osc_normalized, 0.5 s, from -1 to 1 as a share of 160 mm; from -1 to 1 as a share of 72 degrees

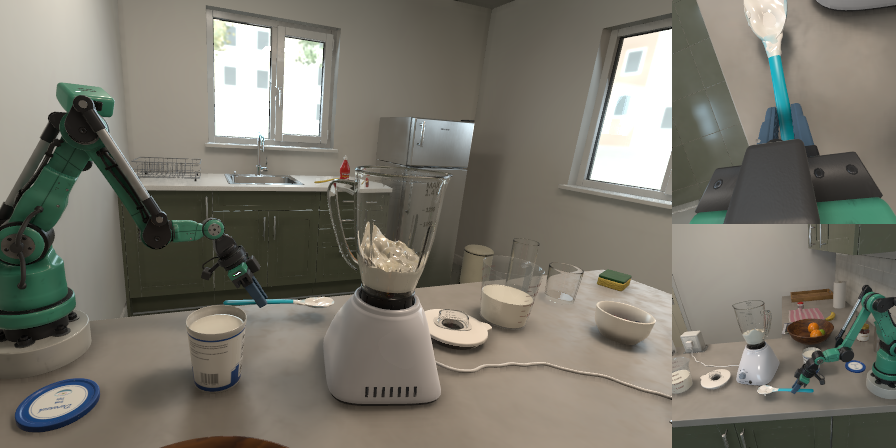R 379 25 50, 53 -9 -85, -17 -98 0, 15. Camera 266 -685 405, 35 90 -25, 94 -34 7

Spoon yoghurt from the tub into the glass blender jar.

[-0.174, -0.061, 0.729, 0.069, 0.188, -0.113, 1.00]
